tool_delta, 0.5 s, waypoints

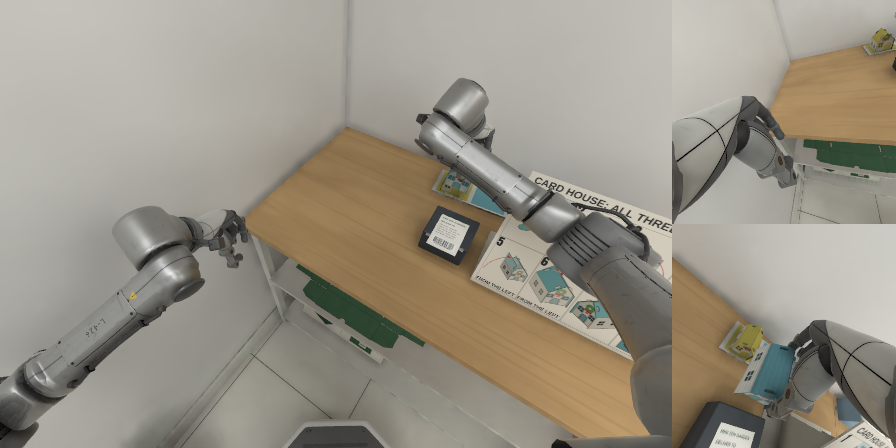R 338 518 605, 20 97 -16, 64 -1 77, 57, tips 10 1 134, 17 101 137, 7 47 74, -11 45 66. L -204 562 376, 26 97 0, -4 1 -100, 17, tips 16 -28 123, 17 -74 123, 7 -47 80, -11 -43 72. Base. Head -1 51. Camera 1517, 0 78 62, 100 0 0

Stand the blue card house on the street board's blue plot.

R494514506501500500501t499500500i499502499m500500502r500499502 L500500500500500500501t500500500i500500500m500500500r500500499 B500500500
